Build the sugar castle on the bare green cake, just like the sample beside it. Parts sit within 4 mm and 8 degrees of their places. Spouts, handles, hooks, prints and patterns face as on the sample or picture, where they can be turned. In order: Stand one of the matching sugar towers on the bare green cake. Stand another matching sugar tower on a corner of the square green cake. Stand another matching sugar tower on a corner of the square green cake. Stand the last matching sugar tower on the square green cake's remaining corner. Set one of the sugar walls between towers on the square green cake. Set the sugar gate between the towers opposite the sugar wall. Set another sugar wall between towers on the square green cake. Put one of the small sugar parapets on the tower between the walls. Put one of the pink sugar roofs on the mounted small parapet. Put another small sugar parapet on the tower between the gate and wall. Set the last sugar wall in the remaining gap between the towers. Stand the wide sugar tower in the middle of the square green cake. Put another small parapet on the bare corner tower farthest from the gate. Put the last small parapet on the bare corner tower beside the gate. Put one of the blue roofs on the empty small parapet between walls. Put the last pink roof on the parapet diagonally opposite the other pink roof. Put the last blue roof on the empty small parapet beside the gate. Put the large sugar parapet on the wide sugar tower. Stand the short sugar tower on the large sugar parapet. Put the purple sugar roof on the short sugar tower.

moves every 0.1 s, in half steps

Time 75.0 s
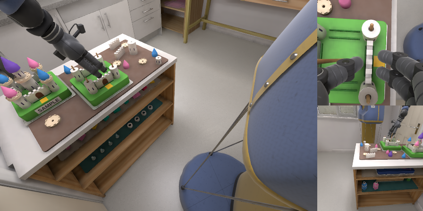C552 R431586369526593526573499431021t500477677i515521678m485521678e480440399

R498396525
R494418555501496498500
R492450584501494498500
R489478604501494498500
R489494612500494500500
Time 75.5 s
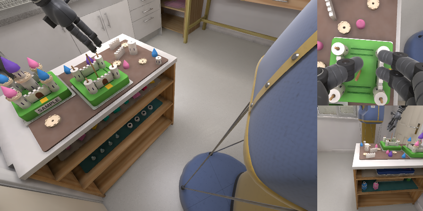C552 R429569386526593527575498434021t500477677i515521678m485521678e489428405

R491498613502492501500e520500534
R491496611502492501500e517500529
R489496611502492501500e515504529
R489498611502492501500
R491498613501492503500e518526546
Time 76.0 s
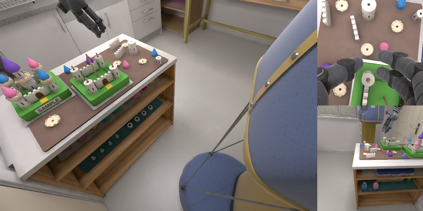C552 R426569416524593529579498439021t500477677i515521678m485521678e495427414

R491498611501492503500e519536555
R491500613502492501500e516534546
R489504611504492501500e507534534
R488514608504492501500e510550544
R490528602502492501500e506562544
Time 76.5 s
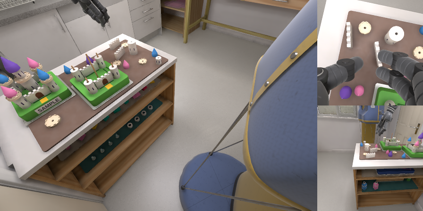C552 R422570446521593530583499445021t500477677i515521678m485521678e500435427

R491544600501492503500e503574546
R493562588501492503500e498584542
R493580574503492503500e496598541
R494592553504492501500e490602530
R497600533502494501500e488600521
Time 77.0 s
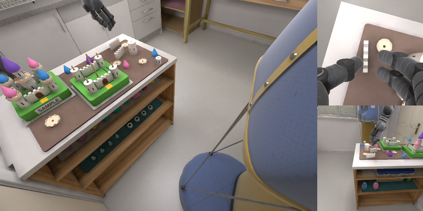C552 R420588469519593532587499450021t500477677i515521678m485521678e500456437

R499590515501496503500e490592518
R501566503e494572513
R501536498501498503500e495548507
hold
R499500496
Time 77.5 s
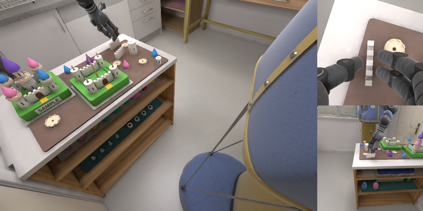C552 R419603471518593532588500452021t500477677i515521678m485521678e500469440

hold
hold
R501508496
R501520496
R501536496
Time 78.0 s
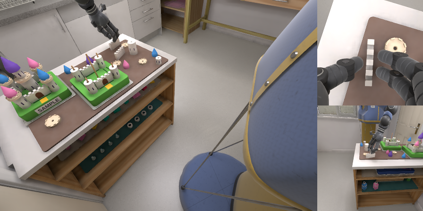C552 R419606471517593532588500452021t500477677i515521678m485521678e500471440

R501542496
R501534496
R501520496
R501508498
hold
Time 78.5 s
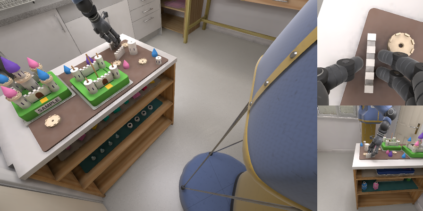C552 R419614471518593532588500452021t500477677i515521678m485521678e498477440

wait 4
R503494499
hold
hold
hold
Rt500505500i500495500m500495500
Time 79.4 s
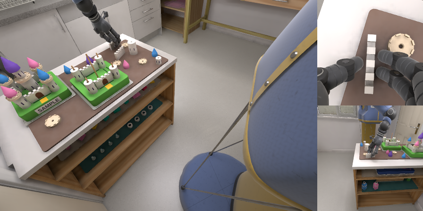C552 R419614471517593532588500452021t500477677i515521678m485521678e498476440

hold
Rt500505500i500495500m500495500
Rt500505500i500495500m500495500
Rt500505500i500495500m500495500
Rt500501500i500499500m500499500
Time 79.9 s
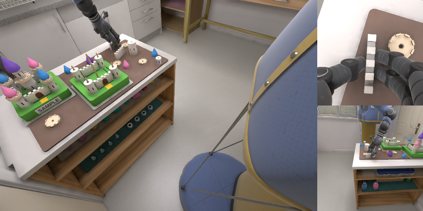C552 R419614471517593532588500452009t500483677i515515679m485515679e498476440

Rt500504498i500497498m500497498
Rt500508496i500494497m500494497
Rt500510496i500493497m500492497
hold
R501486496i500493497m500492497
R501470496
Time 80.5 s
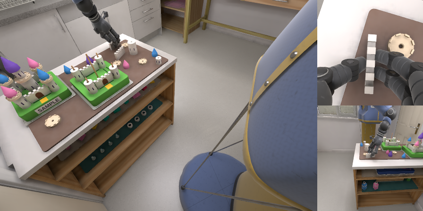C552 R419613471517593532588500452008t500484676i515515678m485515678e498476440

R502444494502496501500
R503416491500488500500
R503396484500478500500e520426505
R507392475501470498500
R509400461501464498500
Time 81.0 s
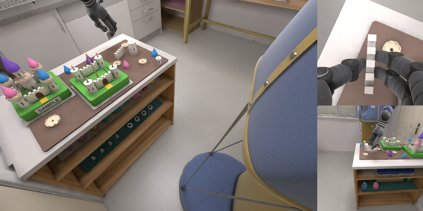C552 R420593468512593535594501466008t500484676i515515678m485515678e505459442

R509408448498462499500
R512418434498460499500
R514430422501460498500
R514446412501462498500
R514460403498462499500e519456494
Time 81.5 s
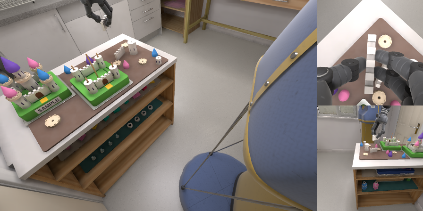C552 R423573451499592538600501501008t500484676i515515678m485515678e515440444

R516472400498460499500
R519482396498460499500
R518490394498462499500e508512513
R518496398498462499500e504520514
R518500398498460499500e500510506
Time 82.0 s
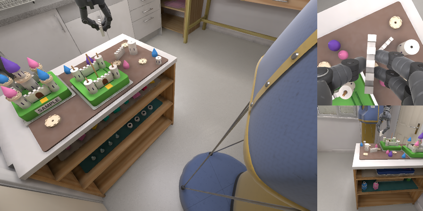C552 R427570425486593535593501536008t500484676i515515678m485515678e518435445

R517498396500460500500
R516502393500460500500
R517512396498462499500
R515534408498464499500
R513558424498468499500e476568513
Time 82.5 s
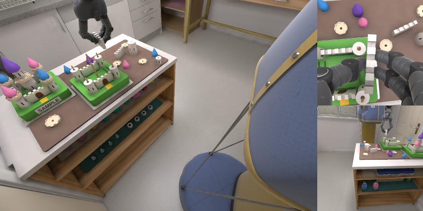C552 R431573399475593528575500566008t500484676i515515678m485515678e515435442

R510566446500478500500e478580520
R505556472500488500500e483562513
R502532488
R502512494
hold
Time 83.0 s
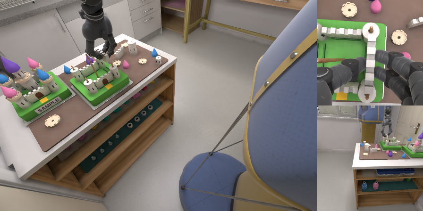C552 R432585392472593526568500574008t500484676i515515678m485515678e510447443

hold
hold
R499502497499500497500
R499508497
R499514497501500498500
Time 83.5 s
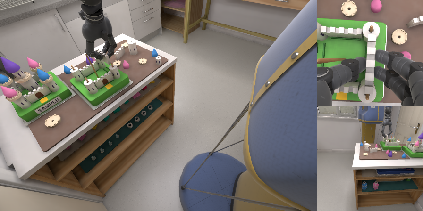C552 R432586392473593525568500574008t500484676i515515678m485515678e510448443

R501518498
R501530496
R501542496
R501548498
R501546498e487534500
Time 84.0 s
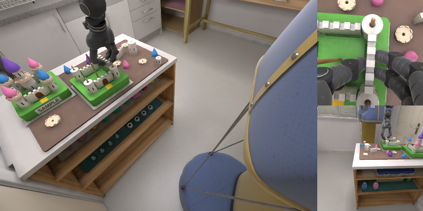C552 R432596392474593525568499574008t500484676i515515678m485515678e507455443

R501534496
R501520496
hold
hold
R501496498
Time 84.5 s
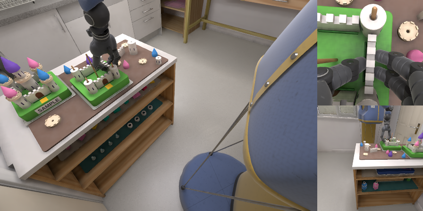C552 R432601392473593525568499574008t500484676i515515678m485515678e505458442

hold
Rt500507497i500495499m500494498
Rt500502499i500498499m500498499
Rt500499500i500501500m500501500
Rt500498500i500502500m500502500
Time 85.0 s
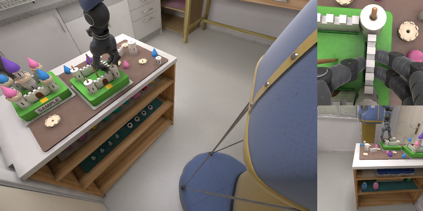C552 R432601392473593525568499574011t500483677i515516678m485516678e505458443

Rt500497500i500503500m500503500
Rt500496500i500504500m500504500
Rt500494500i500505500m500506500
Ri500504500
hold
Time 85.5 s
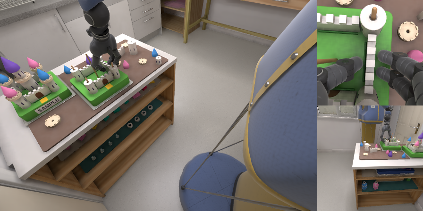C552 R432601392473593525568499574024t500476677i515522678m485522678e505458443

hold
R501496498i500501500
R501482496
R501462496
R501430498
R501404498
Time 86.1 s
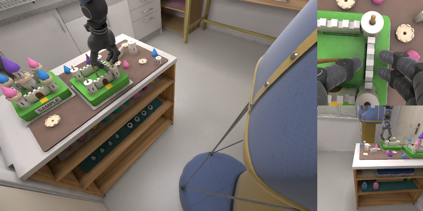C552 R432594392473593525568499574024t500476677i515523678m485523678e507453443

R502386501e537428504
R501388509499502497500e540430506
R501406534496504494500e552450520
R503432565494506494500e563474537
R506462593492508493500e570496549
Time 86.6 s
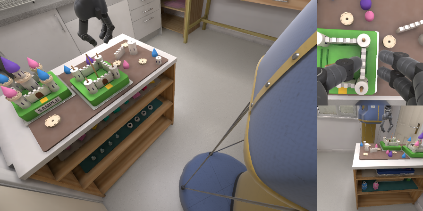C552 R433569399476594524569500572025t500476677i515523678m485523678e520438447

R507486608492510493500e566512553
R505496614493510491500e560520548
R506498612493508491500e553520542
R506496610492508493500e550522539
R508498611492510493500e545522535
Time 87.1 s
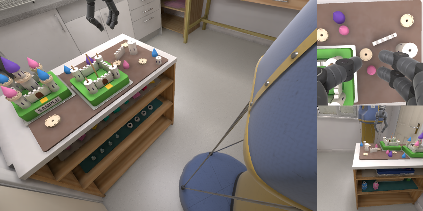C552 R434568429485597517575500566025t500476677i515523678m485523678e536441459

R508506611492510493500e534528529
R506516610492510493500e524530523
R506532606492508493500e514536520
R507546597492508493500e507560523
R507564585491510495500e502580526
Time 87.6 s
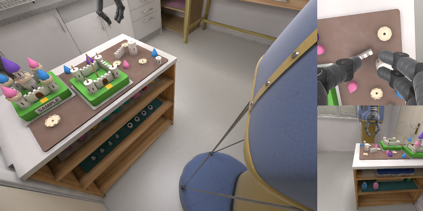C552 R435575457493599509580500560025t500476677i515523678m485523678e542450465

R506580574491510495500e492580518
R504592556491508495500
R503598541493508495500
R502602526493508495500
R501600515495506496500
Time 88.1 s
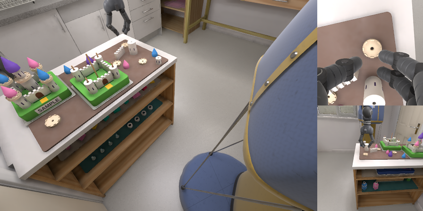C552 R436600472499600501585500553025t500476677i515523678m485523678e537468468

R502576505e481566500
R504548501e498558506
R503520499
hold
hold
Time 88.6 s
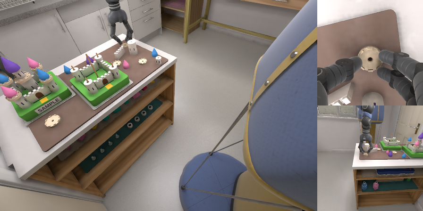C552 R436612473500600500585500552025t500476677i515523678m485523678e536478468

R499496496
hold
hold
Rt500492500i500508500m500508500
Rt500486500i500515500m500515500
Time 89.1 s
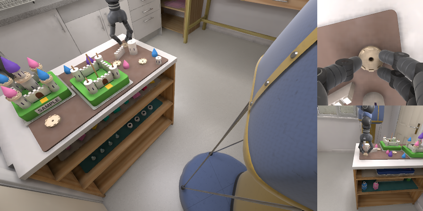C552 R436612473500600500585500552028t500474677i515524678m485524678e536478468

Rt500487500i500513500
hold
hold
hold
R501500496
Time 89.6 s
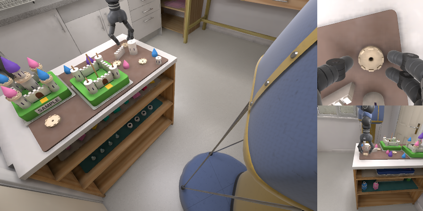C552 R436612473499600500585500552054t500461677i515537678m485538678e536478468

R501508496
R501516498
R501522498
R501522498
R501516496
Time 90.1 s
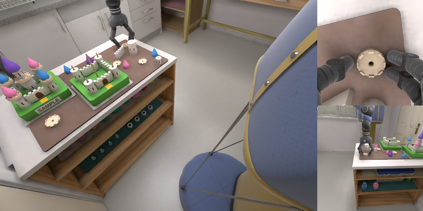C552 R436617473500600500585500552054t500461677i515537678m485538678e534481468

R501508496
hold
hold
R501502498
R501498498m500499500
hold
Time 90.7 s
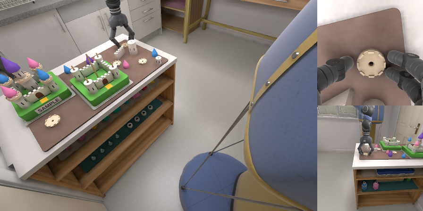C552 R435617473500600500585500552054t500461677i515537678m485538678e534482468

hold
Rt500505500i500495500m500495500
hold
Rt500505500m500495500
Rt500505500i500495500m500495500
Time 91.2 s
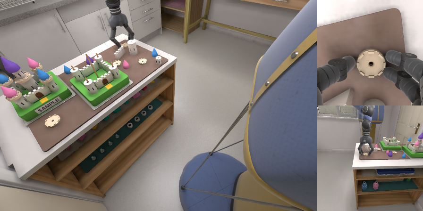C552 R435617473499600500585501552047t500464677i515534678m485533678e534482468

R503498497t500505500i500495500m500495500
Rt500506500i500495500m500495500
Rt500501500i500495500m500501500
Ri500495500m500501500
Rt500505498i500499499m500497499
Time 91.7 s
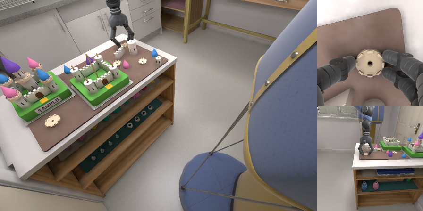C552 R435617473499600500585501552042t500465677i515529678m485531678e535482468

R501498498500500500500t500509498i500497499m500494499
Rt500513497i500494498m500492498
Rt500511497i500493498m500492498
R501490496m500491498
R501476496
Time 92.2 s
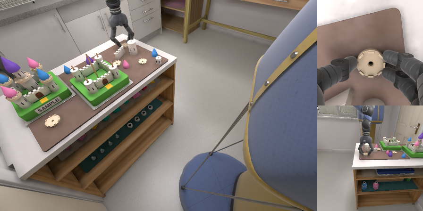C552 R436616473499600500585501552039t500468676i515529678m485531678e535481468

R501450496i500492498
R501420492
R498402480500496500500
R492396468500494500500
R487404451501494498500
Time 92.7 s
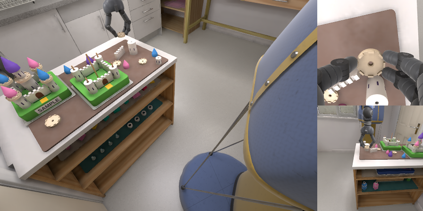C552 R435595469498600500584501555039t500468676i515529678m485531678e539471469

R482416435499492497500e481456483
R479432419499492497500e475464481
R476444409500492500500e469472479
R475460400500494500500e464482477
R475472396498492499500e458490475
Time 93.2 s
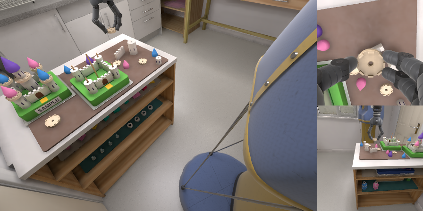C552 R429581446499600500580501560039t500468676i515529678m485530678e534461464

R475484394499492497500e454498474
R473492393500492500500e449500470
R472496391500492500500
R474496392500494500500
R475498394498494499500
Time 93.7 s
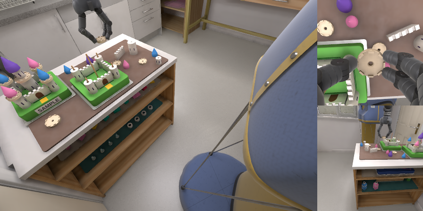C552 R422580419499600500576500565039t500468676i515529678m485530678e521459456

R476502399498494499500
R480510417
R486516442500498500500
R493514470
hold
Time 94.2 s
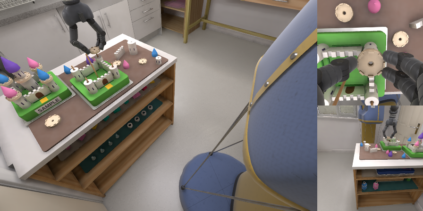C552 R419583403500600500574500567039t500468676i515529678m485530678e512462450

hold
hold
hold
R501500496502496501500e497498497
R501504496502494501500
